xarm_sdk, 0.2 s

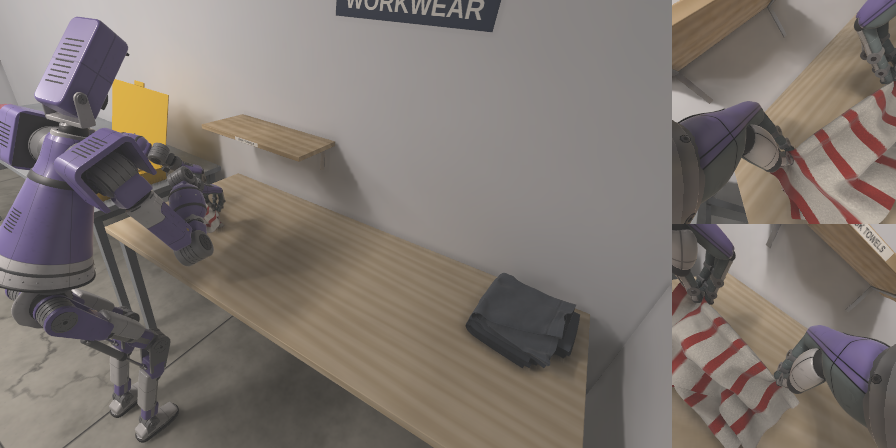R 466 -72 888, 14 -1 -99, 99 -9 14, 0, tips 14 43 124, 21 48 125, 5 50 126, -12 47 122. L 542 105 888, 15 -8 -99, -86 48 -17, 0, tips 15 -37 125, 22 -51 126, 2 -49 125, -13 -47 122. Base. Camera -371 -1121 1639, 74 42 -53, 53 -85 7
right.set_servo_cartesian([466.4, -71.9, 888.4, 171.7, 0.0, 85.0])
right.set_gripper_position(0)
right.move_thumb(13.9, 42.6, 123.7)
right.move_index(21.4, 48.5, 125.0)
right.move_middle(5.3, 50.3, 126.5)
right.move_ring(-12.2, 46.9, 121.7)
left.set_servo_cartesian([541.5, 105.3, 887.8, -170.2, 0.0, -119.0])
left.set_gripper_position(0)
left.move_thumb(14.5, -37.4, 124.7)
left.move_index(22.4, -50.7, 125.8)
left.move_middle(1.8, -48.6, 125.4)
left.move_ring(-12.6, -46.5, 121.9)
base.move(0.0, 0.0, 0.0)

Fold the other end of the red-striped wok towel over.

right.set_servo_cartesian([473.3, -72.6, 881.5, 172.1, 0.2, 83.8])
right.move_thumb(19.1, 71.1, 109.5)
right.move_index(18.6, 30.2, 115.6)
right.move_middle(4.7, 38.9, 120.0)
left.set_servo_cartesian([545.7, 105.3, 880.8, -170.9, 0.0, -118.9])
left.move_thumb(18.9, -70.2, 109.6)
left.move_index(18.3, -29.4, 115.7)
left.move_middle(4.9, -39.6, 120.6)
